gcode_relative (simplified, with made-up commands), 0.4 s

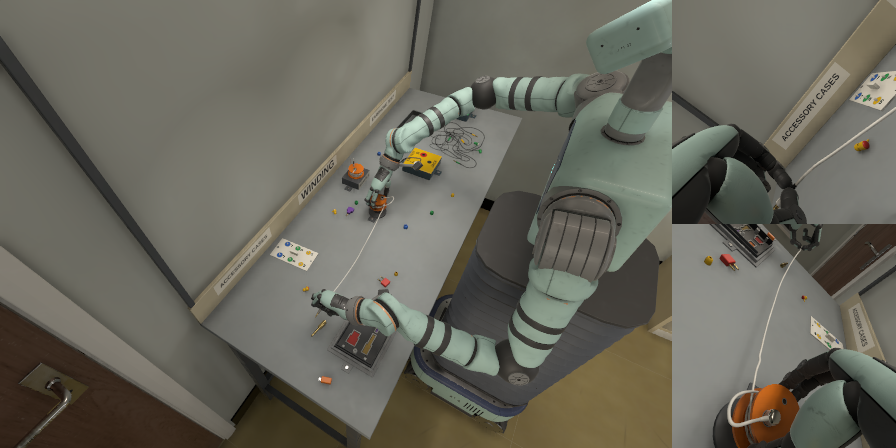R 495 1 58, 1 -2 -100, 23 97 -2, 47, tips 13 9 105, 18 69 106, 3 68 105. L 440 426 73, 45 14 -88, -88 -10 -47, 0, tips 14 -31 91, 16 -45 92, 5 -37 57. Base. Camera 163 737 906, 36 -52 -77, -85 -53 -3

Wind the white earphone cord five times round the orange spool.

T1 G91 G1 X-0.7 Y0.6 Z0.2 A0.1 B0.1 C38.3 S31.6
T1 M100 (thumb) 0.0 1.2 0.0
T1 M100 (middle) 0.0 -1.0 0.1
T2 G91 G1 X1.6 Y-14.4 Z-4.7 A-2.4 B0.9 C-2.5 S0.3
